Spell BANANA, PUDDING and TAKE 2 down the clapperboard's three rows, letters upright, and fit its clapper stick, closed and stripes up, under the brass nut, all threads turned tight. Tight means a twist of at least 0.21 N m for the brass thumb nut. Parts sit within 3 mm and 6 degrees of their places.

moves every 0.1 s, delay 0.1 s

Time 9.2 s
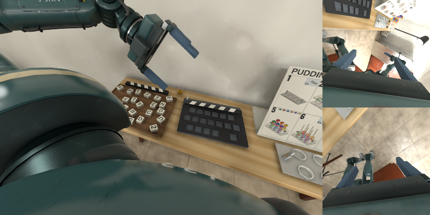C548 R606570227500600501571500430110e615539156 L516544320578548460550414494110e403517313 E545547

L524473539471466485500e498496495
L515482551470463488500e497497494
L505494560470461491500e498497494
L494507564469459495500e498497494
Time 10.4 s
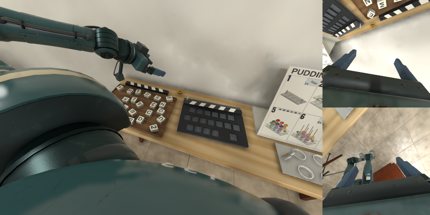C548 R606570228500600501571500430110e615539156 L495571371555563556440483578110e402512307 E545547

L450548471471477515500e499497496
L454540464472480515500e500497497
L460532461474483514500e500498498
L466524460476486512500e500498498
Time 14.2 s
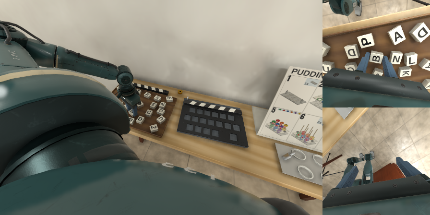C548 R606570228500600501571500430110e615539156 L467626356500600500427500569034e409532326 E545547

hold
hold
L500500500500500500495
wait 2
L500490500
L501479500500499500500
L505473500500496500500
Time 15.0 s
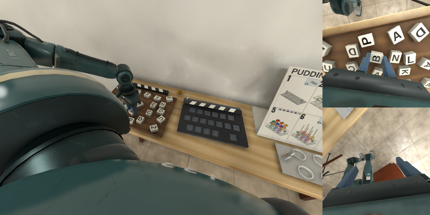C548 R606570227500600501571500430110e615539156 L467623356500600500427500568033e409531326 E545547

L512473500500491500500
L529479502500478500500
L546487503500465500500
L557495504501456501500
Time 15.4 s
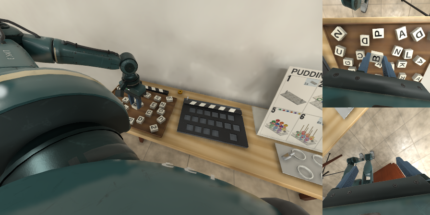C548 R606570228500600501571500430110e615539156 L476613356501600500413501549033e409531326 E545547

L562498504502452501500
L564500503502450500500e550553528
L566500503502449500500e559545525
L566500504502449500500
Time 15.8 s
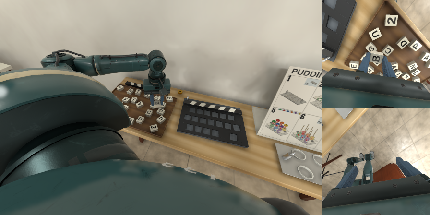C548 R606570227500600501571500430110e615539156 L502612358500600500402500481033e425555339 E545547

L565500503501449500500
L562500502502451499500
L560500502502453499500
L548501502501462499500
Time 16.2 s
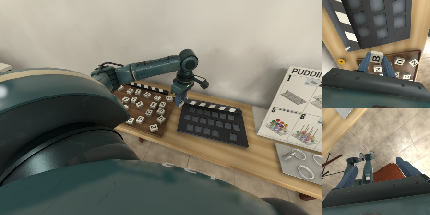C548 R606570227500600501571500430110e615539156 L529612359500600500440500420033e453569345 E545547

L537503502501472499500
L521505501501483500500
L510505500501491500500
L503504500
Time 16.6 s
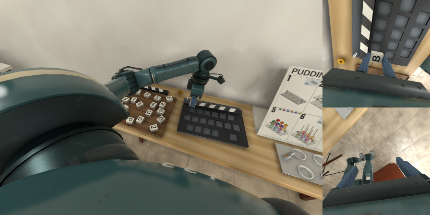C548 R606570228500600501571500430110e615539156 L543613359499600500473500404033e470572345 E545547

hold
hold
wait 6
L500503500
L501506500
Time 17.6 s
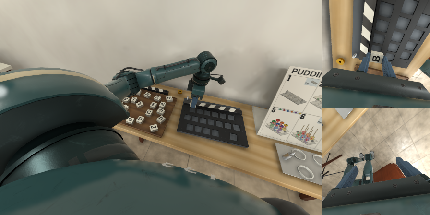C548 R606570227500600501571500430110e615539156 L543614359499600501475500403033e471573344 E545547

L503509500
L504510500
L503508500
L501504500
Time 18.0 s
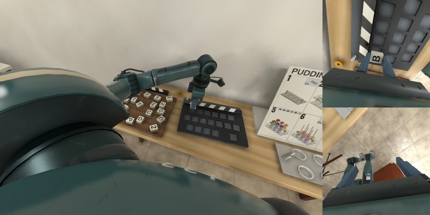C548 R606570227500600501571500430110e615539156 L544617359499600501475500403033e472574344 E545547

hold
hold
L501500500
hold
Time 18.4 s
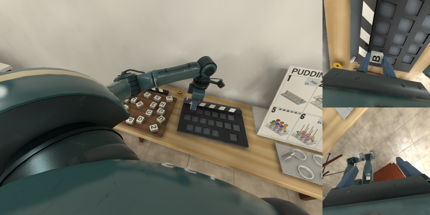C548 R606570227500600501571500430110e615539156 L544618359499600501475500403033e472575343 E545547

L500500500
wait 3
L500503500
L500506500
L500509499
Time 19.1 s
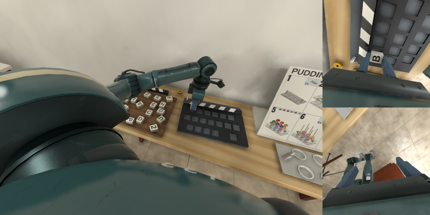C548 R606570228500600501571500430110e615539156 L544619359499600501475500403033e472575343 E545547

L499510499
L499509500
L500507501
L501505500
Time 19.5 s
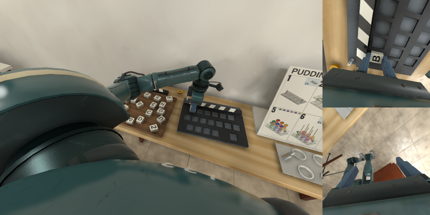C548 R606570227500600501571500430110e615539156 L544623359499600501475500403033e471576343 E545547

hold
hold
L500501500500500500510
L500501500500500500503
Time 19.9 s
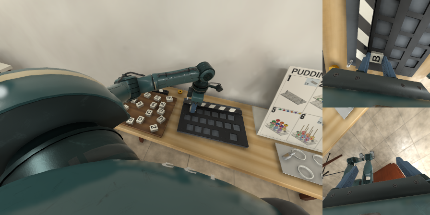C548 R606570228500600501571500430110e615539156 L544624359499600501475500403033e471576343 E545547

L500496501
L500487501
L498478500500497499500
L494473499500494500500
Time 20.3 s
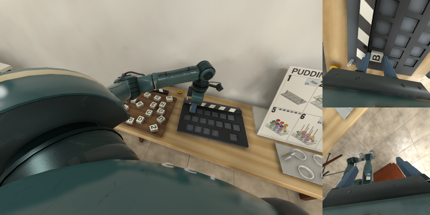C548 R606570227500600501571500430110e615539156 L544622359499600501475500403036e471576343 E545547

L484476498500484500506
L470485497500469500500e470490505
L457493496500457500500e456490503
L451498495500450500500e451494498
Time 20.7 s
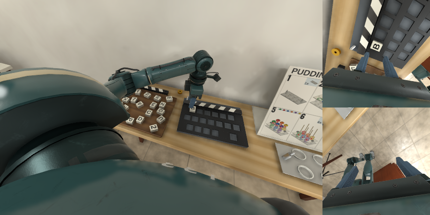C548 R606570228500600501571500430110e615539156 L537612358500600501500500400042e465573345 E545547

L449500494500447500500
L448500494500446500500
L448500494501446500500
L448500494501445500500
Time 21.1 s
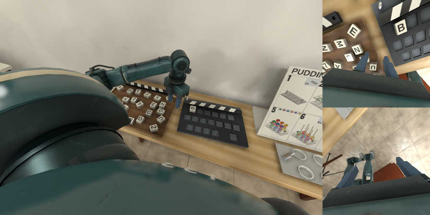C548 R606570227500600501571500430110e615539156 L516611356500600500569500428042e443570342 E545547

L448500494500445500500
L448500495500445500500
L448500495500446500500
L448500494500446500500
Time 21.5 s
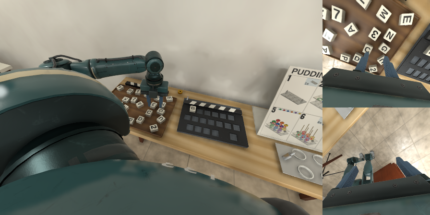C548 R606570227500600501571500430110e615539156 L493612354500600500600500500042e420555335 E545547

L448500494500446501500
L448499495500445501500e488429472
L449500495500446500500
L451503495501448500500
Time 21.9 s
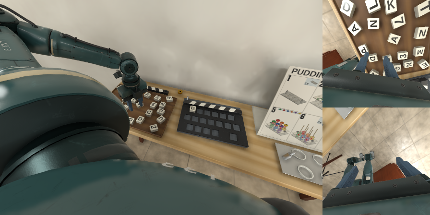C548 R606570228500600501571500430110e615539156 L471612352500600499570501572042e410521325 E545547

L457507496501454500500
L467512497500465500500e503482491
L477515498500476501500
L487514499500487501500
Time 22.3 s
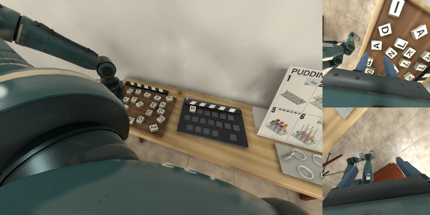C548 R606570228500600501571500430110e615539156 L453615350501600500510500599042e410507316 E545547

L495509500500495500500
L498505500500499500500
L500502500
hold
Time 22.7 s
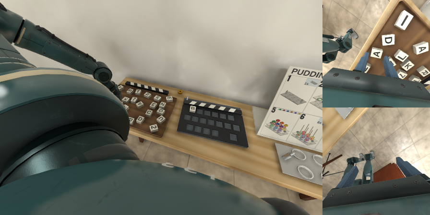C548 R606570227500600501571500430110e615539156 L450619350501600500498500600042e410508317 E545547

hold
hold
L500504501
L500509501500499500500
L500513501
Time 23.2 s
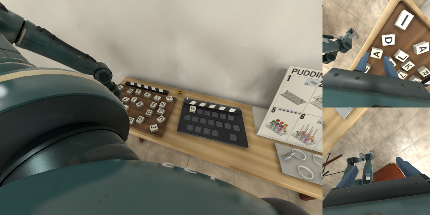C548 R606570228500600501571500430110e615539156 L450620350500600500498500600042e410509318 E545547

L500513500
L499510500
L499506500
hold
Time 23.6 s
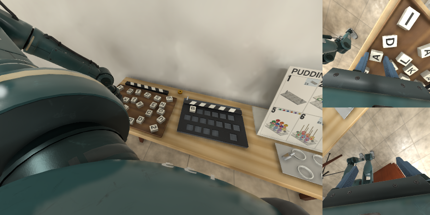C548 R606570227500600501571500430110e615539156 L450625350501600500497500600042e410512320 E545547

hold
L500500500500500500486
hold
hold
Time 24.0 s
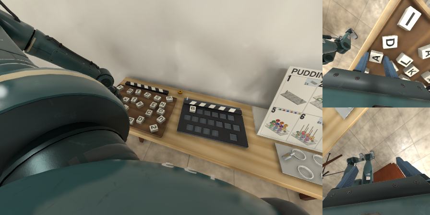C548 R606570227500600501571500430110e615539156 L449626350501600500497500600040e410513321 E545547

hold
hold
hold
L500490500
L501479500500501500500
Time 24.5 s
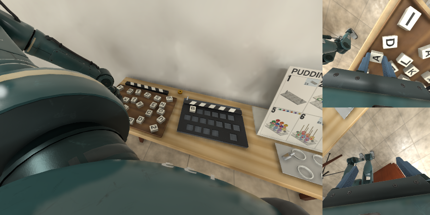C548 R606570227500600501571500430110e615539156 L449626350501600499497501600033e410513321 E545547

L505472500500504500500
L511472500500510500500
L525478502500524500500
L539487503499538500500
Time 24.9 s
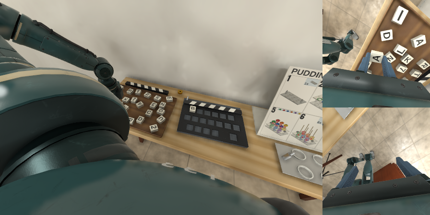C548 R606570228500600501571500430110e615539156 L453614350500600500509500600033e410506316 E545547

L549495504499547500500
L554500504499552500500
L553501504500550499500
L551501504500548499500
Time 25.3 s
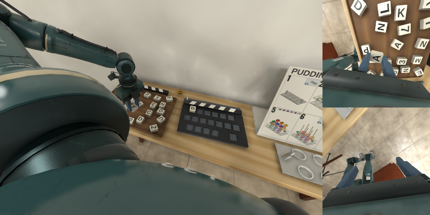C548 R606570228500600501571500430110e615539156 L474612351500600499572501570033e411519325 E545547

L548500504500545499500e518588520
L549500504500546500500e531584518
L552500504500549500500e545569518
L554500504500551500500e555553517
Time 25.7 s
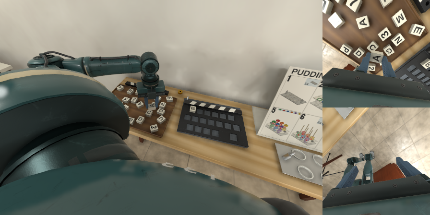C548 R606570227500600501571500430110e615539156 L495612353500600500600500509033e419554334 E545547

L557500503499554500500e559538516
L557500503499554500500e560522515
L557500504500554500500e557510513
L557501504500554500500e554498513
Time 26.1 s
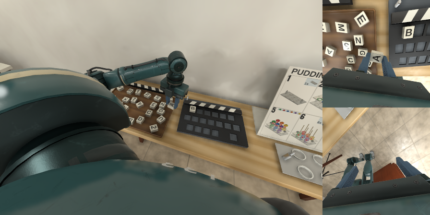C548 R606570227500600501571500430110e615539156 L519612354499600499577500436033e444571342 E545547

L555501504500553500500e552494509
L553503504499552499500e550496504
L548507503499547499500e545497500
L539512503500537500500e536498498
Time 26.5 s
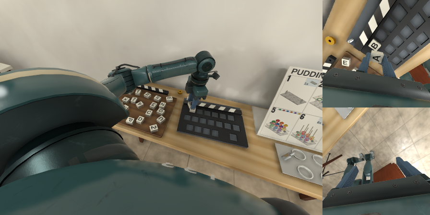C548 R606570228500600501571500430110e615539156 L543612356499600500509500400033e467570346 E545547

L527514502500526500500
L515514501500515499500
L506510501500507499500
L502506500
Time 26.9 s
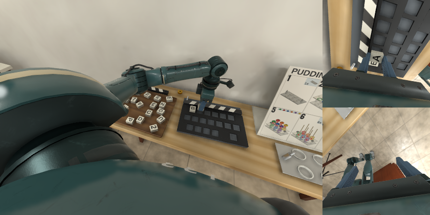C548 R606570227500600501571500430110e615539156 L553618357499600501475501403033e479570345 E545547

L500503499
hold
hold
hold
L500503500
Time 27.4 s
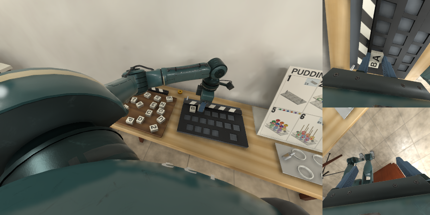C548 R606570228500600501571500430110e615539156 L553619356500600501475501403033e479571344 E545547

L500506500500501500500
L500509500
L500510500
L500509500
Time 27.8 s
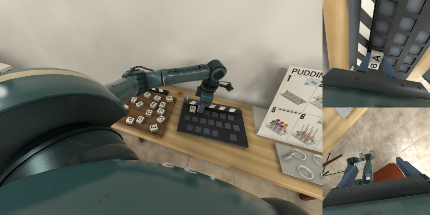C548 R606570227500600501571500430110e615539156 L553621357500600501474500404033e479571344 E545547

L500507500
hold
L500502499
hold
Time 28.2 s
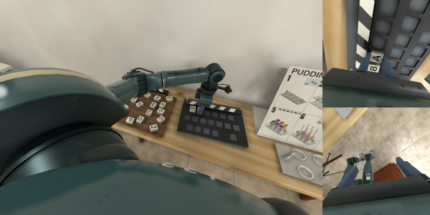C548 R606570228500600501571500430110e615539156 L553624357500600501474501403033e479573343 E545547

hold
L500500500500500500500
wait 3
L500500500500500500510
L500500500500500500503
L500497500
L500490500499500500500
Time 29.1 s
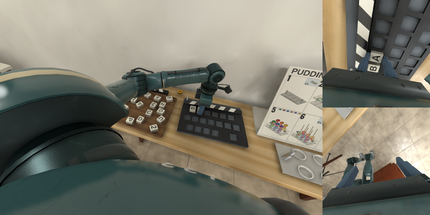C548 R606570228500600501571500430110e615539156 L553624356500600501474501403036e479573343 E545547

L498482500499498500500
L493476500500495500500
L484476501500488500506
L468483502500474500500
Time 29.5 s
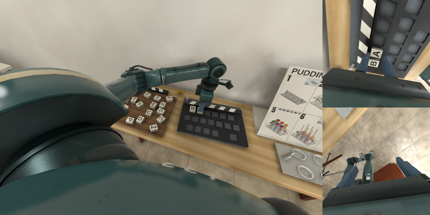C548 R606570227500600501571500430110e615539156 L552617356500600500477500403036e478570345 E545547

L454491503500462500500
L445497504500455500500
L441500504500452500500
L439501503500450500500
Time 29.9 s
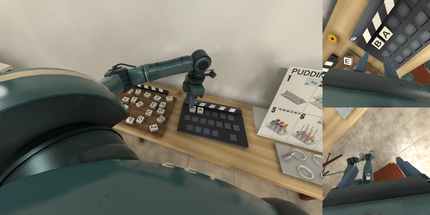C548 R606570227500600501571500430110e615539156 L535612358500600500527500404042e461570345 E545547

L439500504501449500500
L440500504500450501500
L440500504500450500500
L440500504500450500500
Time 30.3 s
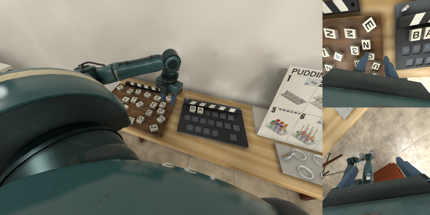C548 R606570227500600501571500430110e615539156 L508612360500600500585500447042e436565341 E545547

L440500503500450500500
L440500504500450501500
L440500504500451501500e470429475
L441502504500452500500e480437474
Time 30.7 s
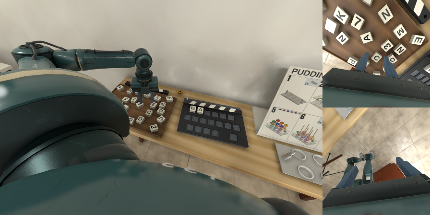C548 R606570227500600501571500430110e615539156 L482612362500600500598500519042e414543332 E545547

L447506504500456500500e487453477
L458511504500465500500
L470515503500475501500
L483513501500486501500
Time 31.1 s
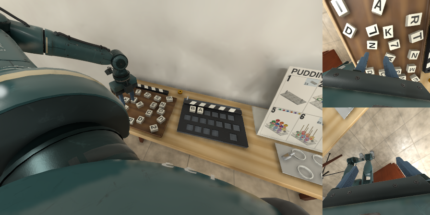C548 R606570228500600501571500430110e615539156 L460615363501600499568500573042e409522323 E545547

L492510500500494500500
L498506500
L500503500
hold
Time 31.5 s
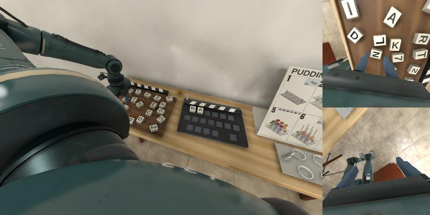C548 R606570228500600501571500430110e615539156 L456619364501600499558500582042e408521323 E545547

hold
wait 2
L501500500
L502500500
hold
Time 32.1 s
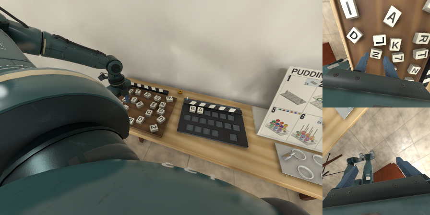C548 R606570227500600501571500430110e615539156 L456620364501600499558500581042e409522323 E545547

hold
hold
L499504499500499500500
L499508499
L500512499
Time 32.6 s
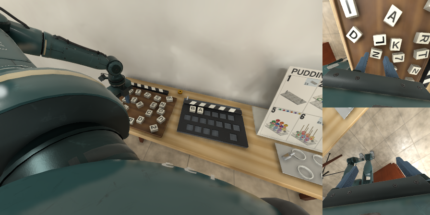C548 R606570228500600501571500430110e615539156 L456621363501600499557500582042e409522323 E545547

L500513500
L500510500
L500505500
L500502500
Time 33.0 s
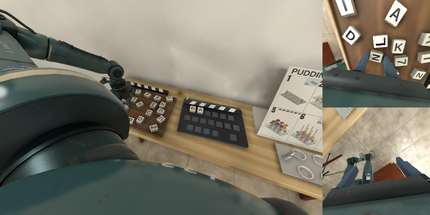C548 R606570227500600501571500430110e615539156 L456625363501600499557500582042e409525325 E545547

hold
hold
L500500500500500500486
hold
hold
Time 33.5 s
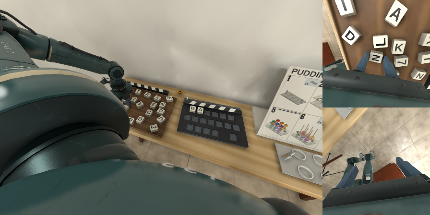C548 R606570227500600501571500430110e615539156 L456626363501600499557500582037e409525325 E545547

hold
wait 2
L500490500
L501480500
L505473500500503500500
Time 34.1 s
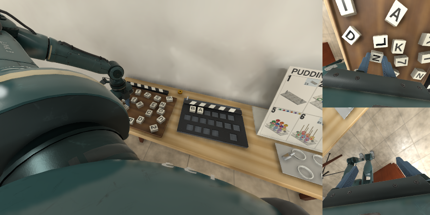C548 R606570227500600501571500430110e615539156 L456624363501600499557500582033e409524324 E545547

L513473498500509500500
L529478498500522500500
L546487496500535500500
L559495496500545500500
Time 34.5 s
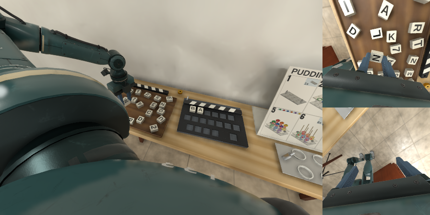C548 R606570228500600501571500430110e615539156 L462613363500600500569500572033e409522323 E545547

L565500495500549500500
L567501495499550500500
L567500496500550500500e549573525
L567500495500550500500e558556522
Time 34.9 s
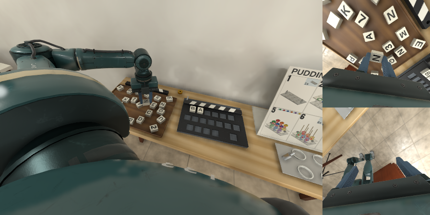C548 R606570227500600501571500430110e615539156 L488612360500600499599500511033e418550334 E545547

L567500494500550500500e563540519
L567500493499551500500e565528515
L566500494499550500500e564517511
L567500494500550500500e565509508
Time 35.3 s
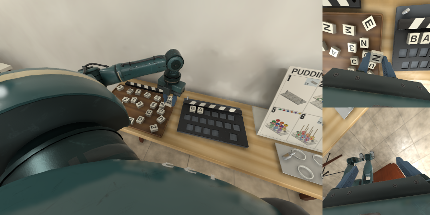C548 R606570227500600501571500430110e615539156 L517612358499600500581500441033e445569343 E545547

L566501494500550499500
L564503495499548499500
L560505495499545500500
L549510496500537500500
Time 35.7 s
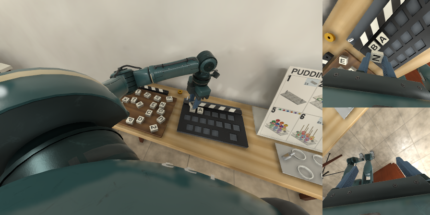C548 R606570227500600501571500430110e615539156 L545612356499600500520500402033e472571345 E545547

L537514497500529499500
L521514499500517499500
L510511500500508499500
L503508500
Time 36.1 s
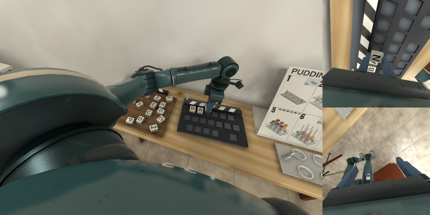C548 R606570228500600501571500430110e615539156 L562617354499600500477500403033e488570342 E545547

hold
hold
L500500500
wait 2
L500503499500501500500
